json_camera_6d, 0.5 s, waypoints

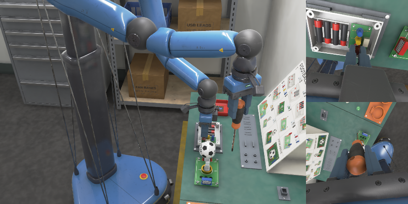R 255 28 1052, 3 80 59, -91 27 -32, 33. L 215 129 1471, 3 80 60, -16 59 -79, 10. Base. Camera 1045, -3 -80 -60
{"right": {"position": [0.255, 0.028, 1.052], "rotation": [0.413, 0.531, -0.740, -0.910, 0.267, -0.316], "gripper": 0.033}, "left": {"position": [0.215, 0.129, 1.471], "rotation": [0.986, 0.071, -0.148, -0.161, 0.595, -0.788], "gripper": 0.010}, "base": [0.000, 0.000, 0.000]}

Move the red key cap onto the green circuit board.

{"right": {"position": [0.254, 0.028, 1.052], "rotation": [0.413, 0.531, -0.740, -0.910, 0.267, -0.316], "gripper": 0.000}, "left": {"position": [0.216, 0.136, 1.476], "rotation": [0.989, 0.063, -0.136, -0.146, 0.595, -0.790], "gripper": 0.007}, "base": [0.000, 0.000, 0.000]}
